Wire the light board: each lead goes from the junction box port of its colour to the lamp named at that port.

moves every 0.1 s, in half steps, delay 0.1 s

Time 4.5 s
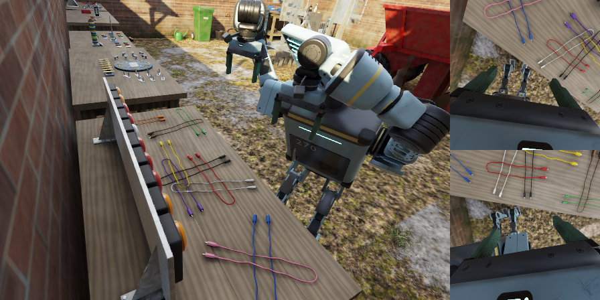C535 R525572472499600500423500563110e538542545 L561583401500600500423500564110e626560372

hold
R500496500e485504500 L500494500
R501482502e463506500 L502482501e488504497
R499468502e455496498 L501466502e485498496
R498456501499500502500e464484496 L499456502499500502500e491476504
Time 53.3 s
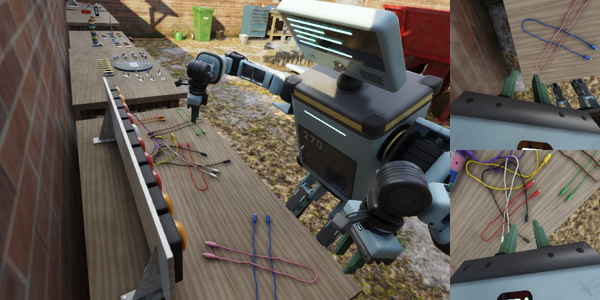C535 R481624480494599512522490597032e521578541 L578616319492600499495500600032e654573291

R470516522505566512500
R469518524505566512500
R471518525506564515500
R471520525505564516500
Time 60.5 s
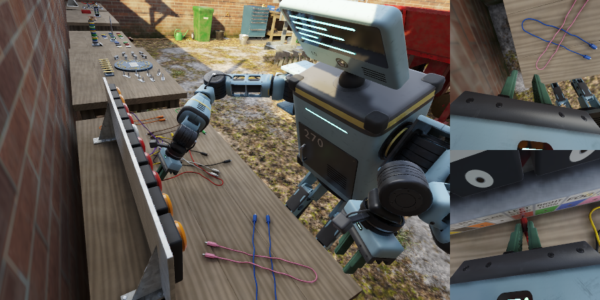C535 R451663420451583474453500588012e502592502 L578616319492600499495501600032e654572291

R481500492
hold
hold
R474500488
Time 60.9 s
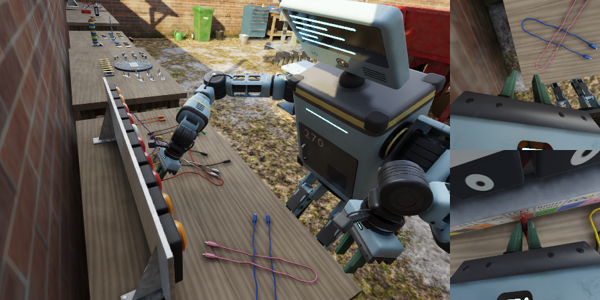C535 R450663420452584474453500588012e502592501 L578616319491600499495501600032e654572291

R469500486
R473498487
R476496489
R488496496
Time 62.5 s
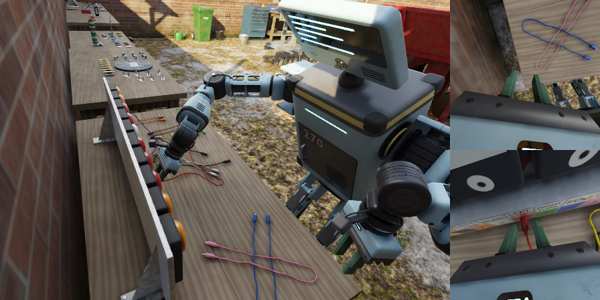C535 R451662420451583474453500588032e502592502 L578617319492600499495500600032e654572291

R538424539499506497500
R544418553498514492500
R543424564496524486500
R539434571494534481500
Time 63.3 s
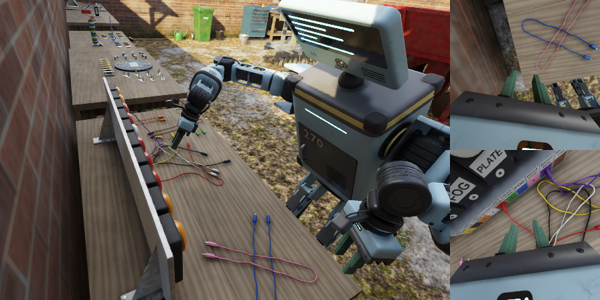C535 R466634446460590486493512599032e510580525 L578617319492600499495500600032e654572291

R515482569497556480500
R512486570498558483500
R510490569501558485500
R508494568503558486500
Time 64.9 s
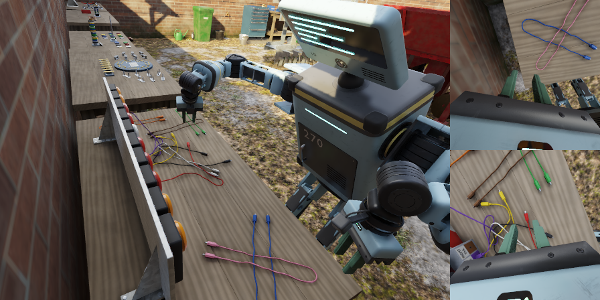C535 R474637497493596528597500523032e523581543 L578616319492600499495500600032e654572291

R500500500
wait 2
R499526502510500503500e490496490
R498550504518500505500
R496560503526498507500
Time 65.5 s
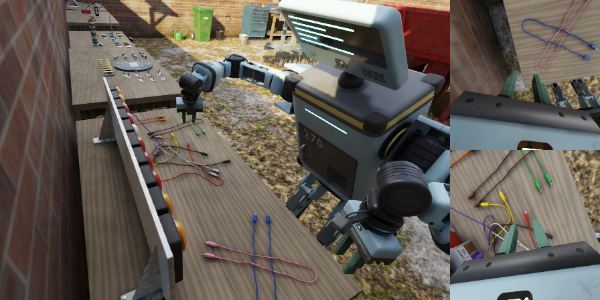C535 R474639498493595531597500523032e522580542 L578616319492600499495500600032e654572291

R496566503532498508500
R496572503530498507500
R497574501522498505500
R500568500510500503500
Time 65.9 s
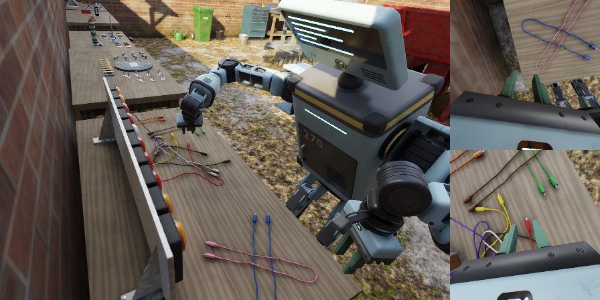C535 R473654498488585551597500524032e516584534 L578616319492600499495500600032e654572291

R500562500
R499550502
R500540500
R500526500
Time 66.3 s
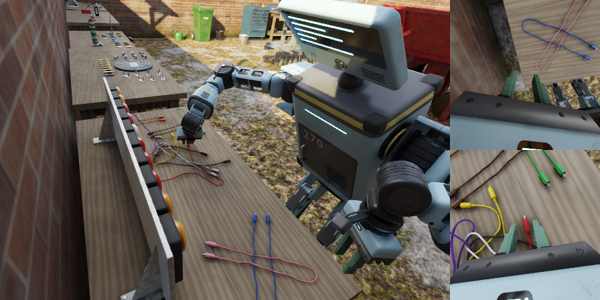C535 R473667499487583554597500524032e513589530 L578616319492600499495500600032e654572291

R500514500
hold
R500506500
hold
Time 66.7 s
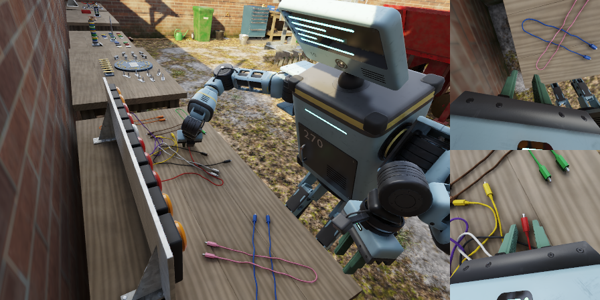C535 R473671499487583555597500524032e512591529 L578616319492600499495500600032e654572291

hold
R500506500500500500468
hold
hold
hold
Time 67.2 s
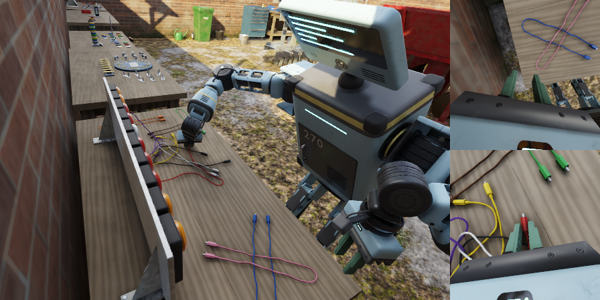C535 R473671498487582555597500524012e512591528 L578616319492600499495500600032e654572291

hold
hold
R500486496
R500452487498498499500
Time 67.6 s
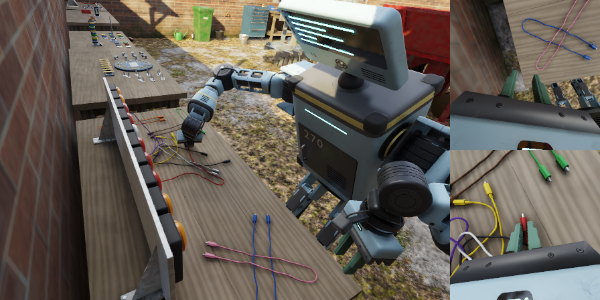C535 R473670498487582555597500524012e512591528 L578616319492600499495500600032e654572291

R502418471496494498500
R507404454496488495500e496464498
R509404437495480493500e491462488
R510414423491470491500
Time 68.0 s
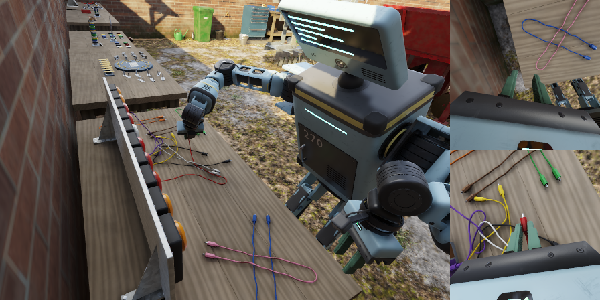C535 R474653490484585551595499531012e512585529 L578616319492600499495500600032e654572291

R512432415491462488500
R512444411489456487500
R513454409488454489500
R511464408489452492500
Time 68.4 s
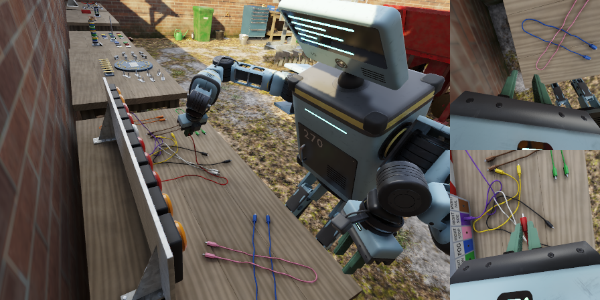C535 R476638471478590538581495559012e509580524 L578616319492600499495500600032e654572291

R511472408489450494500e483482464
R510478405490450497500e483482459
R510482405491448500500
R509486405491448500500
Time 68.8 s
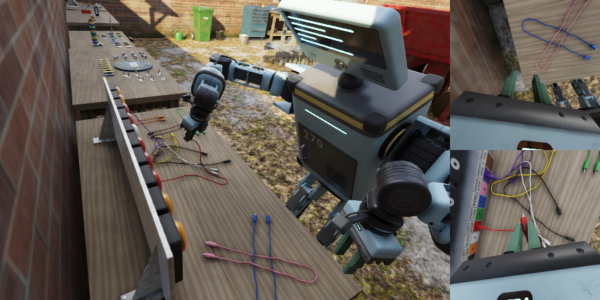C535 R479632450470593521552498585012e505576515 L578616319492600499495501600032e654572291

R509494405494448503500
R508496402494450506500
R508500402496450507500
R506502401495450509500e489496444
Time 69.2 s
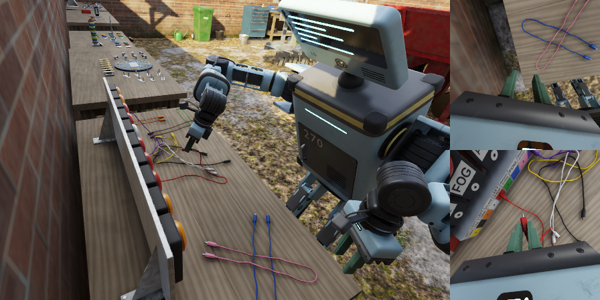C535 R480630428462592503515503599012e502575504 L578616319492600499495500600032e654572291

R504506400496450512500
R502508399497452514500
R500514395499456515500
R495520392500458516500
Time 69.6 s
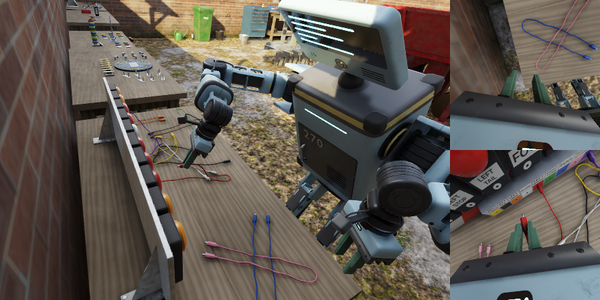C535 R481632406455588486477504597012e500575491 L578616319492600499495501600032e654572291

R490524392500466516500
R484528396500474513500
R479530409498484508500
R475530429498494504500
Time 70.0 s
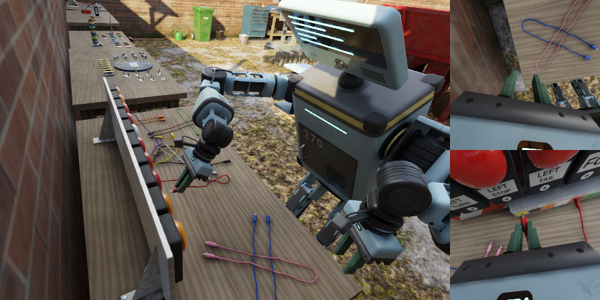C535 R478637382451583475454500589012e500579474 L578616319492600499495501600032e654572291

R479522459
R490510485
R496502500500500500500
R499500502
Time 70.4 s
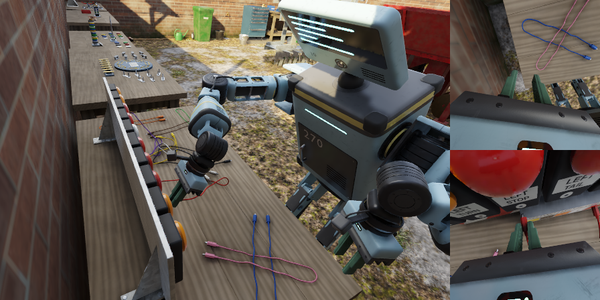C535 R475641375450583474453500588012e502582464 L578616319492600499495500600032e654572291

hold
hold
R489500494
R478500490
R481500490
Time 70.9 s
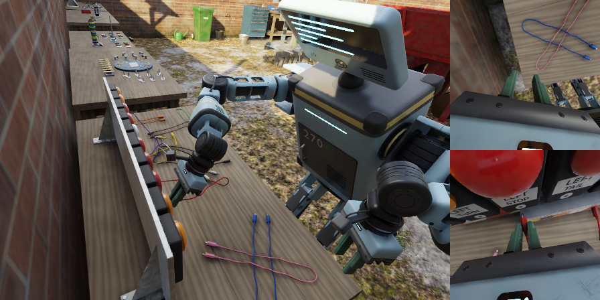C535 R474641374450583474453500588012e502582464 L578616319492600499495500600032e654572291

R486500492
R488500493
R485500494
R481500492
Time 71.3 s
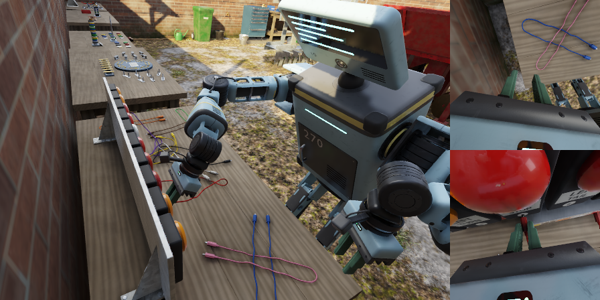C535 R471641372451583474453500588012e502583462 L578616319492600499495500600032e654572291

R478500490
hold
hold
hold
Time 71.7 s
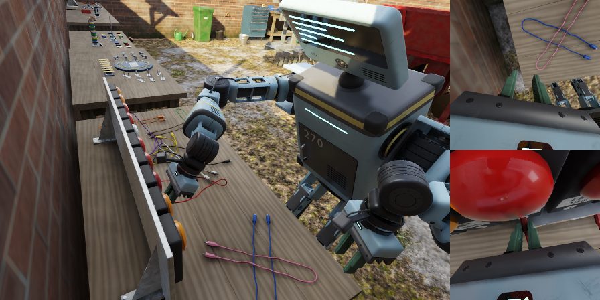C535 R469641372451584475453499588012e503583460 L578616319492600499495501600032e654572291

R478500490
R473500487
R471500487
R473500487
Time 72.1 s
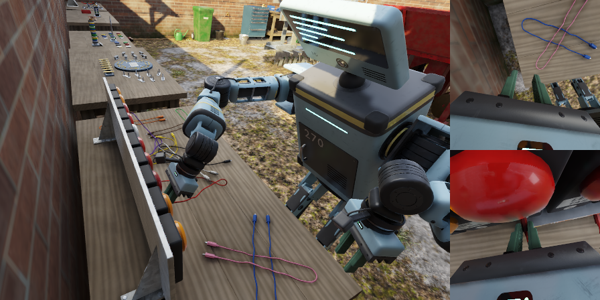C535 R469641372452584475453499588012e503583460 L578616320491600499495501600032e654572291

R485500494
R497500501
R500500500
hold
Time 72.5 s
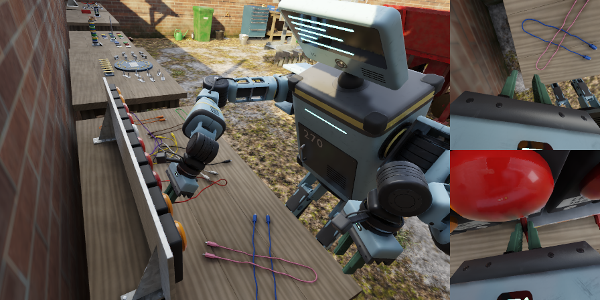C535 R469641372451583474453500588012e502583461 L577616319492600499495500600032e654572291

hold
R500500500
R504500502
hold
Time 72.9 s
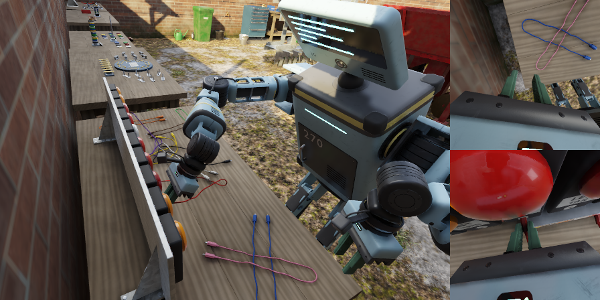C535 R469641372451583474453500588012e502583461 L578616319492600499495500600032e654572291

hold
R504500502500500500520
hold
hold
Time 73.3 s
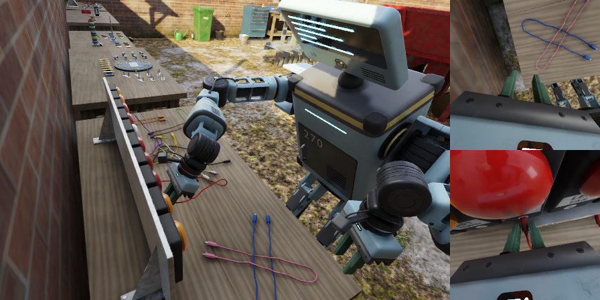C535 R470641372450583474453500588027e502583461 L578616319492600499495500600032e654572291

hold
R501496503
R514476512
R529452527
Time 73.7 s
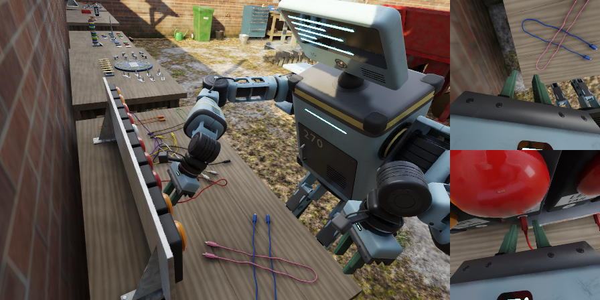C535 R470640373450583474453500588032e502583462 L578616319492600499495500600032e654572291

R531434551501500498500
R525430571502500496500
R512440591503498495500e493456585
R498456604506496494500
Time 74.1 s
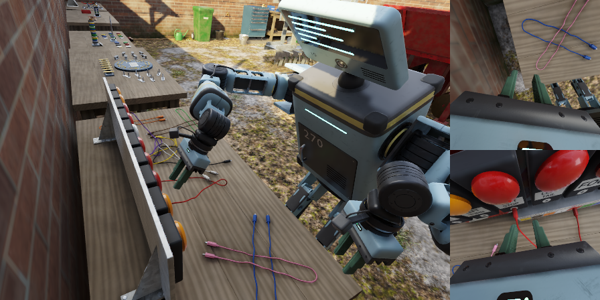C535 R476626385452584474452500588032e500575473 L578616319492600499495500600032e654572291

R486472610507494492500
R476486612507494490500
R469498613506494489500
R465510611506494489500
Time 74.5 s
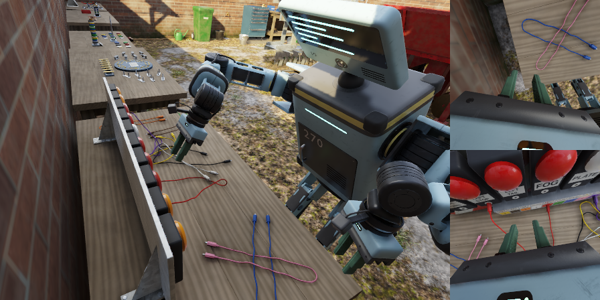C535 R473620409457587475449499586032e501571496 L578616319492600499495500600032e654572291

R460520608507496490500
R458526607507496492500
R458534602505494491500
R457542600505494491500e530514566
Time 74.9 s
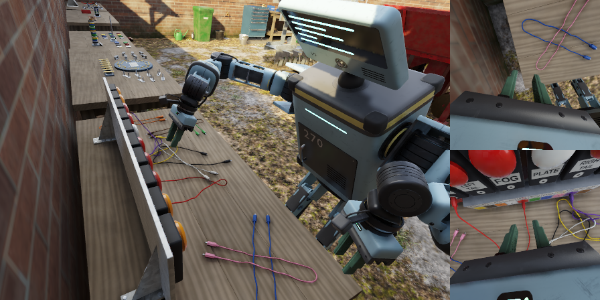C535 R464625433464591477445499584032e506574516 L578616319492600499495500600032e654572291

R457550595505496491500e528512554
R460554590504496493500
R464564583503496495500
R470570572503498495500
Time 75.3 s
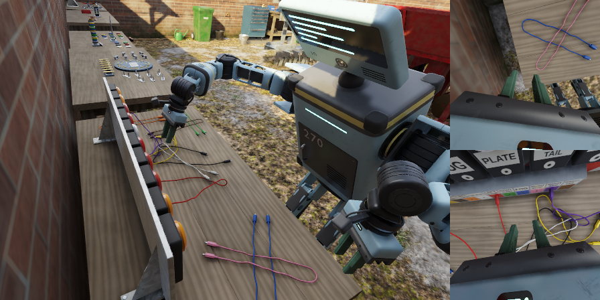C535 R455637454470593479442500582032e512578529 L578616319492600499495500600032e654572291

R479564555
R488554539
R494530519502498501500
R497508505
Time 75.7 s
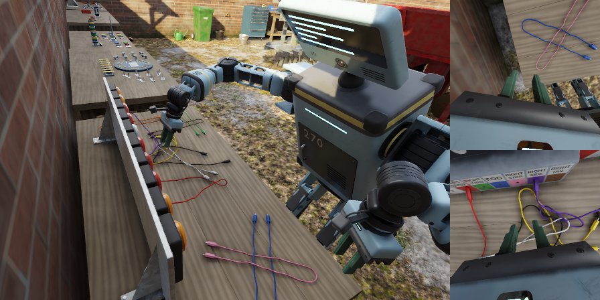C535 R451650465472594480442500581032e515583533 L578616319492600499495500600032e654572291

R500500500500500500500
hold
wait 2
R503532499500496500487
R507566499500492500500
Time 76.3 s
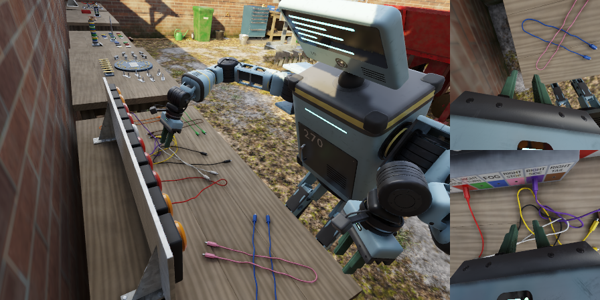C535 R451650466472594480441500581032e515583533 L578616319492600499495500600032e654572291

R507578499500494500500
R503572499500496500500e492516486
R503560499
R501542498
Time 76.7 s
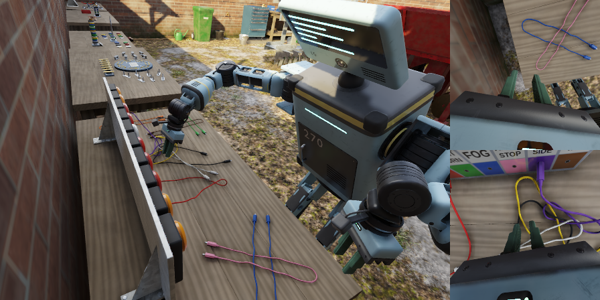C535 R452665466473594479438500578019e514587531 L578616319492600499495500600032e654572291

R500522500
hold
R500506500
hold
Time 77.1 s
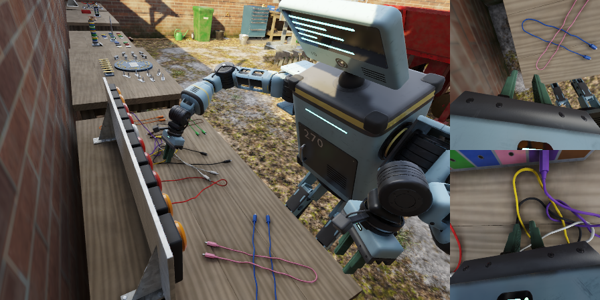C535 R452670466473594478437500578019e513589530 L578616319492600499495500600032e654572291

hold
R500504500500500500481
hold
R499504502
hold
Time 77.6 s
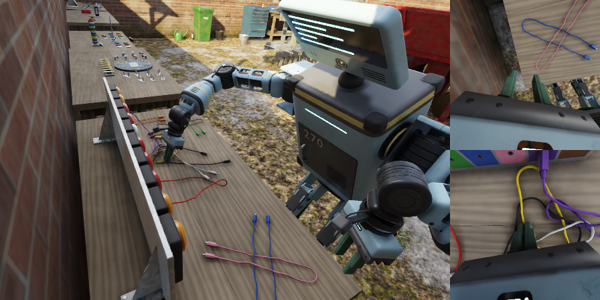C535 R452671466473594478437500578003e513589530 L578616319492600499495500600032e654572291

hold
hold
R501478498501500498500
R501450498501502498500
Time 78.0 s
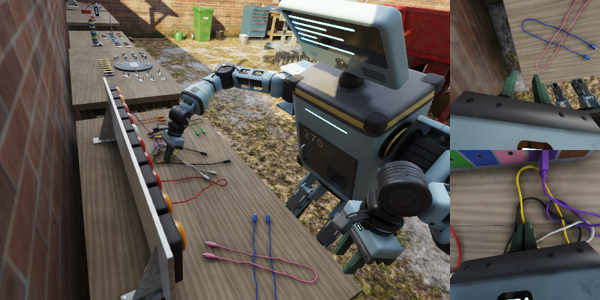C535 R453671466473594479437500578003e513589530 L578616319492600499495500600032e654572291

R504432497501504498500
R506430497502504496500
R507430495502504496500
R508428493503506495500
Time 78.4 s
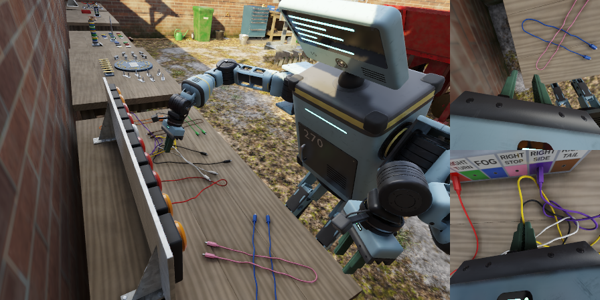C535 R453656465474595480439501580003e514585532 L578616319492600499495500600032e654572291

R509428491505508496500
R510430490505508496500
R510432490503508495500e495472493
R513432489503508495500
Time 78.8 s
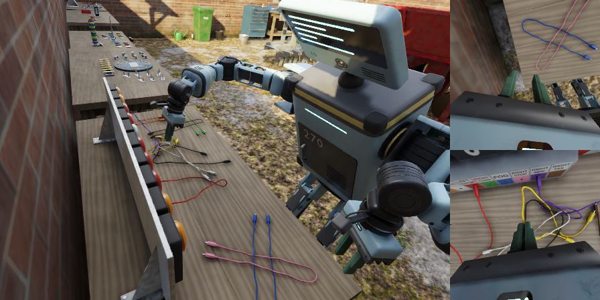C535 R455640463477596484444500583003e514581532 L578616319492600499495500600032e654572291

R513430489505508496500
R512432486505508496500
R512434486503508495500
R513432484503506495500
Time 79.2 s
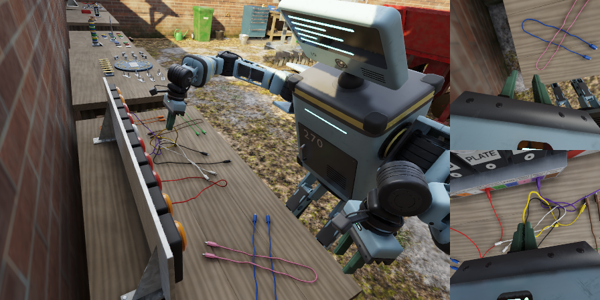C535 R458625460479597488449500586003e513575530 L578616319492600499495500600032e654572291

R514432483502504496500
R512434482504504497500
R511438483
R509446484500502500500e496472482
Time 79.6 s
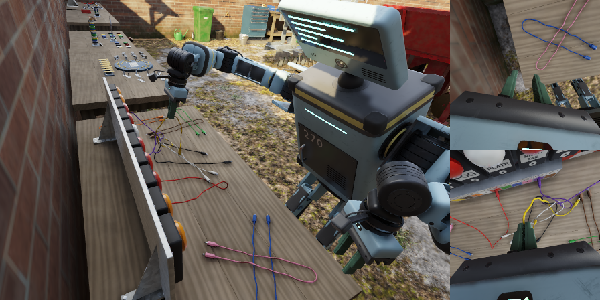C535 R461610456481598490452500588003e511570526 L578616319492600499495500600032e654572291

R507468490
hold
hold
hold
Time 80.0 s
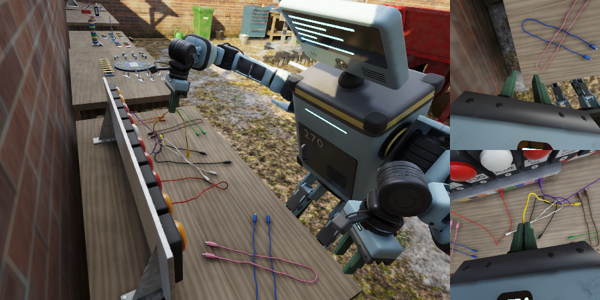C535 R462604454481598490453500588003e510567524 L578616319492600499495500600032e654572291

hold
hold
hold
hold
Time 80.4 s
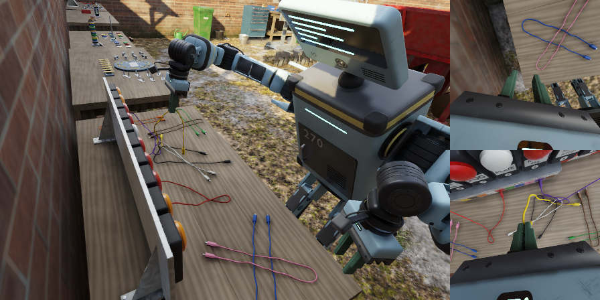C535 R462604454481598490453500588003e510567524 L578616319492600499495500600032e654572291

hold
hold
hold
hold
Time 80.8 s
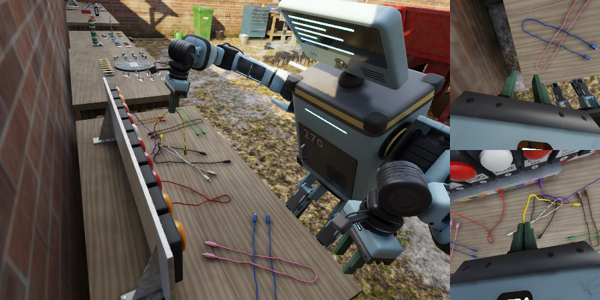C535 R462604454481598490453500588003e510567524 L578616319492600499495500600032e654572291

hold
hold
hold
hold
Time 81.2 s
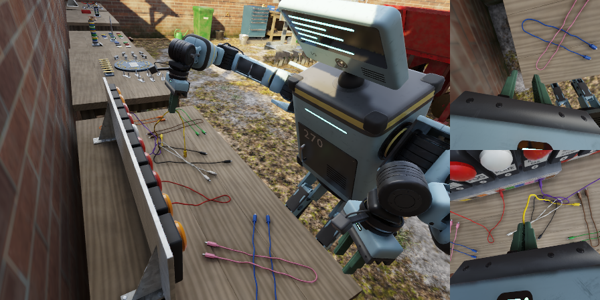C535 R462605454481598490453500588003e510567524 L578616319492600499495500600032e654572291

hold
hold
hold
hold
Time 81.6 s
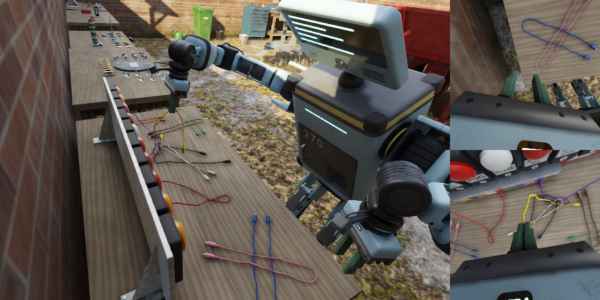C535 R462604454481598490453500588003e510567524 L578616319492600499495500600032e654572291

hold
hold
hold
hold
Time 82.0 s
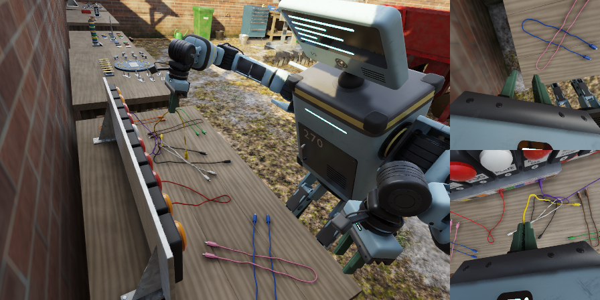C535 R462604454481598490453500588003e510567524 L578616319492600499495500600032e654572291

hold
hold
hold
hold
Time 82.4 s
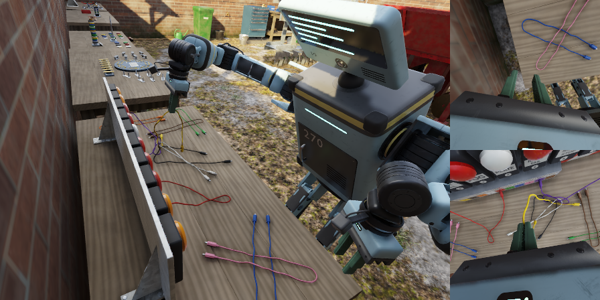C535 R462604454481598490453500588003e510567524 L578616319492600499495500600032e654572291

hold
hold
hold
hold
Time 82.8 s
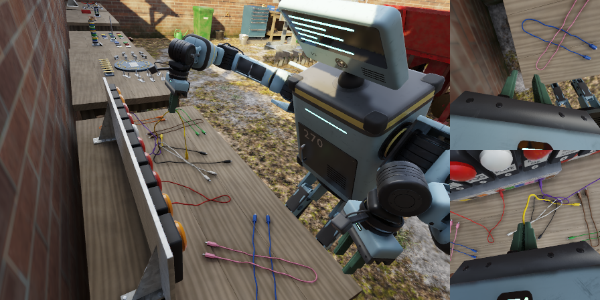C535 R462604454481598490453500588003e510567524 L578616319492600499495500600032e654572291

hold
R507482488
R516464475
R522456468
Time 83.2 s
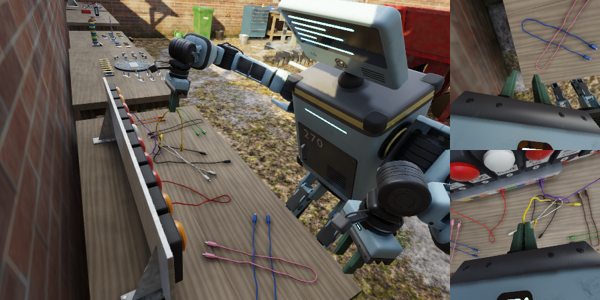C535 R463602453481598490453500588003e510566523 L578616319492600499495500600032e654572291

R522456468
R521458470
R521458470499500502500
R521456470
